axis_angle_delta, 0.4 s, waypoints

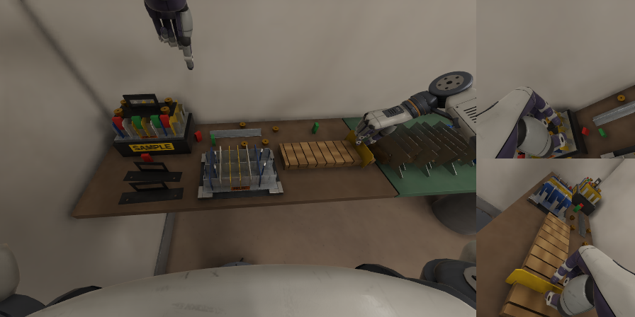R 489 -469 73, 1 8 -100, 11 99 8, 3, tips 15 33 124, 15 60 126, 7 43 74, -10 40 66, -22 39 59. L 544 82 329, 0 0 -100, -99 -17 0, 4, tips 15 -33 125, 15 -61 125, 6 -44 74, -10 -40 66, -21 -39 60. Base. Head -4 52. Camera 126 -5 476, 62 -4 -78, -7 -100 0

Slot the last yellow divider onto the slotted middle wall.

right position: 0.0 0.0 0.1; rotation: -0.02 -0.47 -0.88 0.9; gripper: 0.0; thumb: 0.0 0.4 0.0; index: 0.1 -0.6 0.0; middle: 0.0 0.0 -0.1; ring: 0.0 0.0 0.0; little: 0.0 0.0 -0.1
left position: 0.0 0.0 0.0; rotation: 0.23 -0.96 0.17 0.3; gripper: 0.3; thumb: 0.0 0.0 0.0; index: 0.0 0.0 0.0; middle: 0.0 0.0 0.0; ring: 0.0 0.0 -0.1; little: 0.0 0.0 0.0
